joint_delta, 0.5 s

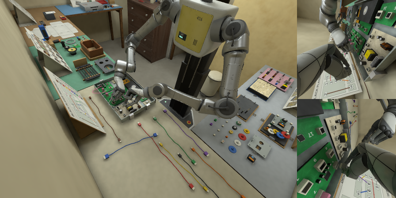R joints 24 38 -51 105 27 -33 -43, 647 -110 57, 73 0 -68, 0 100 0, 3, tips 16 36 133, 18 62 134, 7 48 67, -11 47 60. L joints 34 39 -63 110 13 -34 -14, 624 24 116, 71 -8 -70, 0 99 -11, 3, tips 16 -36 134, 18 -59 134, 7 -49 68, -11 -46 60. Torso joints 818. Base. Camera 896 491 760, -47 -48 -74, -77 63 7

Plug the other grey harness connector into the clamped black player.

R500500500500500500500497t503537481i507466481m500500500r500500500 L500500500500500500500497t498485496i503518492m500500499r500500500
